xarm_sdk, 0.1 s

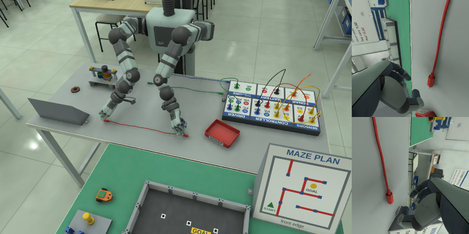R 634 -192 46, 2 -69 -72, 100 3 1, 14, tips 14 21 90, 14 58 91, 5 37 62, -8 34 55. L 624 251 46, -3 69 -72, -100 -4 0, 14, tips 14 -21 90, 14 -59 92, 5 -37 62, -8 -34 55. Base. Camera 1325 474 925, -64 -24 -73, -30 95 -5
right.set_servo_cartesian([633.9, -192.0, 46.2, 179.6, 44.0, 91.2])
right.set_gripper_position(143)
right.move_thumb(14.0, 21.0, 90.2)
right.move_index(14.2, 57.9, 91.2)
right.move_middle(4.7, 36.5, 62.3)
right.move_ring(-8.4, 33.9, 55.2)
left.set_servo_cartesian([624.3, 251.2, 46.0, 179.6, 43.8, -88.2])
left.set_gripper_position(149)
left.move_thumb(14.4, -20.8, 90.4)
left.move_index(14.0, -58.6, 91.6)
left.move_middle(5.4, -36.6, 62.5)
left.move_ring(-8.4, -34.0, 55.2)
base.move(0.0, 0.0, 0.0)

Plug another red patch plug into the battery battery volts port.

right.set_servo_cartesian([634.4, -192.9, 41.4, 179.6, 44.0, 91.2])
right.set_gripper_position(151)
right.move_thumb(14.7, 20.7, 90.3)
right.move_index(14.1, 57.5, 90.9)
right.move_middle(4.7, 36.6, 62.5)
right.move_ring(-8.3, 33.9, 55.3)
left.set_servo_cartesian([624.5, 251.0, 40.2, 179.4, 44.3, -88.4])
left.set_gripper_position(156)
left.move_thumb(14.4, -20.7, 90.4)
left.move_index(13.9, -58.7, 91.6)
left.move_middle(5.4, -36.6, 62.6)
left.move_ring(-8.4, -34.0, 55.3)
base.move(-0.1, 0.1, 0.0)
